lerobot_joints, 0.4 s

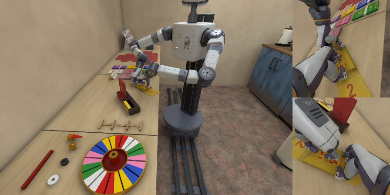R joints 59 50 -79 119 37 -66 79, 506 -131 6, -5 21 -98, 100 -1 -5, 21, tips 16 22 107, 17 72 107, 6 43 74, -10 40 66, -21 39 60. L joints 58 22 -70 90 85 -60 -37, 498 -58 13, 0 -10 -99, 4 99 -10, 12, tips 17 -28 106, 17 -66 107, 7 -44 75, -10 -40 66, -21 -39 59. Torso joints 615. Base. Camera 1094 689 525, -53 -65 -54, -76 65 -4
{"right_j1.pos": 59.0, "right_j2.pos": 50.3, "right_j3.pos": -79.1, "right_j4.pos": 118.9, "right_j5.pos": 37.1, "right_j6.pos": -66.3, "right_j7.pos": 78.9, "right_grip.pos": 22, "right_thumb_x.pos": 16.1, "right_thumb_y.pos": 21.5, "right_thumb_z.pos": 107.3, "right_index_x.pos": 16.7, "right_index_y.pos": 72.2, "right_index_z.pos": 106.8, "right_middle_x.pos": 6.4, "right_middle_y.pos": 43.5, "right_middle_z.pos": 74.3, "right_ring_x.pos": -9.7, "right_ring_y.pos": 39.9, "right_ring_z.pos": 65.7, "right_little_x.pos": -21.5, "right_little_y.pos": 38.7, "right_little_z.pos": 59.6, "left_j1.pos": 58.2, "left_j2.pos": 21.9, "left_j3.pos": -69.7, "left_j4.pos": 89.7, "left_j5.pos": 84.8, "left_j6.pos": -60.3, "left_j7.pos": -36.9, "left_grip.pos": 12, "left_thumb_x.pos": 17.4, "left_thumb_y.pos": -27.7, "left_thumb_z.pos": 106.3, "left_index_x.pos": 17.5, "left_index_y.pos": -65.6, "left_index_z.pos": 107.3, "left_middle_x.pos": 6.5, "left_middle_y.pos": -43.5, "left_middle_z.pos": 74.7, "left_ring_x.pos": -10.3, "left_ring_y.pos": -40.2, "left_ring_z.pos": 65.9, "left_little_x.pos": -21.2, "left_little_y.pos": -38.9, "left_little_z.pos": 59.4, "t1.pos": 614.6, "forward.pos": 0.0, "left.pos": 0.0, "turn_left.pos": 0.0}

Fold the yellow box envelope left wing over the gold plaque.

{"right_j1.pos": 59.8, "right_j2.pos": 49.5, "right_j3.pos": -79.2, "right_j4.pos": 117.1, "right_j5.pos": 41.1, "right_j6.pos": -67.0, "right_j7.pos": 77.1, "right_grip.pos": 23, "right_thumb_x.pos": 16.8, "right_thumb_y.pos": 21.4, "right_thumb_z.pos": 106.7, "right_index_x.pos": 15.7, "right_index_y.pos": 73.2, "right_index_z.pos": 109.3, "right_middle_x.pos": 6.3, "right_middle_y.pos": 43.4, "right_middle_z.pos": 74.6, "right_ring_x.pos": -9.8, "right_ring_y.pos": 39.9, "right_ring_z.pos": 65.6, "right_little_x.pos": -21.0, "right_little_y.pos": 38.7, "right_little_z.pos": 58.8, "left_j1.pos": 56.1, "left_j2.pos": 22.5, "left_j3.pos": -69.7, "left_j4.pos": 89.7, "left_j5.pos": 83.4, "left_j6.pos": -57.7, "left_j7.pos": -36.3, "left_grip.pos": 12, "left_thumb_x.pos": 17.4, "left_thumb_y.pos": -27.3, "left_thumb_z.pos": 106.4, "left_index_x.pos": 17.2, "left_index_y.pos": -66.3, "left_index_z.pos": 107.2, "left_middle_x.pos": 6.5, "left_middle_y.pos": -43.5, "left_middle_z.pos": 74.8, "left_ring_x.pos": -10.4, "left_ring_y.pos": -40.4, "left_ring_z.pos": 65.9, "left_little_x.pos": -20.9, "left_little_y.pos": -38.8, "left_little_z.pos": 59.5, "t1.pos": 614.2, "forward.pos": 0.0, "left.pos": 0.0, "turn_left.pos": 0.0}
